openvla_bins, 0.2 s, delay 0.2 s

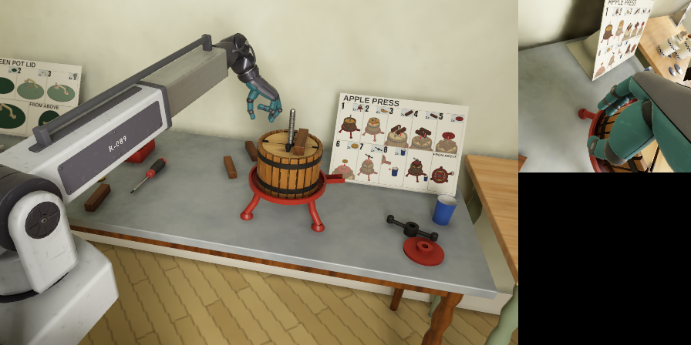R 10 -175 1253, -14 86 49, 98 6 17, 41, tips 15 19 122, 24 75 123, 6 76 123, -9 32 78, -18 32 70. Base. Camera 771, 3 -84 -53

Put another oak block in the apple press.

107 142 157 123 121 124 113 128 128 128 128 128 128 128 128 128 128 128 128 128 128 128 128 128 128
